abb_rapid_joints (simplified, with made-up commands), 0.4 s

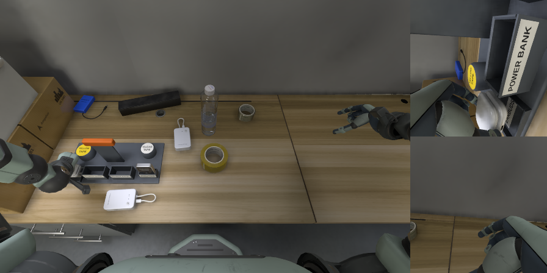R joints 149 21 -48 116 -49 6 5, 474 -401 984, 28 50 -82, 86 -50 -1, 48, tips 12 -2 105, 12 81 105, 5 37 62, -9 34 55. L joints 128 41 -17 120 3 50 -59, 400 487 803, -1 58 -81, -100 1 2, 27, tips 13 -12 105, 13 -66 105, 5 -38 53, -8 -36 46. Torso joints 703. Base. Head 0 56. Camera 125 0 1424, 56 0 -83, 0 -100 0
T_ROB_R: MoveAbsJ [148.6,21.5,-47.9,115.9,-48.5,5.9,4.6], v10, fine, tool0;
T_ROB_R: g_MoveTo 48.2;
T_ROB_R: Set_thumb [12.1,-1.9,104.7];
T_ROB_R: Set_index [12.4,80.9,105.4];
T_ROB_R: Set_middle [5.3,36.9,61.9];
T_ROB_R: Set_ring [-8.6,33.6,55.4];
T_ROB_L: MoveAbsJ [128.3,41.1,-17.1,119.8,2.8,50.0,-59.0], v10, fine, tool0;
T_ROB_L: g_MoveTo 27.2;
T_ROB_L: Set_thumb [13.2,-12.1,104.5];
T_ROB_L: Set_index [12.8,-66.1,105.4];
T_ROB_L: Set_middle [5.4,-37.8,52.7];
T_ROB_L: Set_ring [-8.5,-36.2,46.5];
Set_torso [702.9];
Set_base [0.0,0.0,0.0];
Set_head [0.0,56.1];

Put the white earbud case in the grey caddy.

T_ROB_R: g_MoveTo 47.6;
T_ROB_R: Set_thumb [12.1,-1.6,104.8];
T_ROB_R: Set_index [12.9,81.3,105.3];
T_ROB_R: Set_middle [5.3,36.2,61.4];
T_ROB_R: Set_ring [-8.6,33.6,55.5];
T_ROB_L: MoveAbsJ [126.1,41.9,-14.9,118.5,5.9,50.9,-56.4], v30, fine, tool0;
T_ROB_L: g_MoveTo 12.4;
T_ROB_L: Set_thumb [13.9,-24.9,102.6];
T_ROB_L: Set_index [13.9,-53.6,103.5];
T_ROB_L: Set_middle [5.5,-37.8,52.6];
T_ROB_L: Set_ring [-8.4,-36.2,46.4];
Set_head [0.1,55.9];
